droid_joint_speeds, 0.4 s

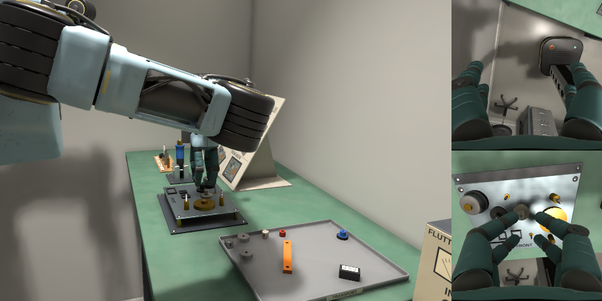R joints 71 16 -80 91 -109 97 4, 443 -5 85, -1 -3 -100, -36 -93 3, 21, tips 19 -18 131, 19 19 131, -19 18 131, -19 -18 131. L joints 118 103 -88 133 -73 115 -56, 281 383 273, 0 0 -100, 0 -100 0, 112, tips 19 66 131, 19 -66 131, -19 -66 131, -19 66 131. Torso joints 684. Base. Camera 11 -693 373, 57 78 -26, 81 -58 2

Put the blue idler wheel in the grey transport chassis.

[0.08, 0.54, 0.11, -0.06, 0.14, -0.05, -0.89, 0.82, 0.000, 0.000, 0.000, 0.000, 0.000, 0.000, 0.000, 0.000, 0.000, 0.000, 0.000, 0.000, 0.00, 0.00, 0.00, 0.00, 0.00, 0.00, 0.00, 0.00, 0.000, 0.000, 0.000, 0.000, 0.000, 0.000, 0.000, 0.000, 0.000, 0.000, 0.000, 0.000, 0.000, 0.000, 0.000, 0.000]
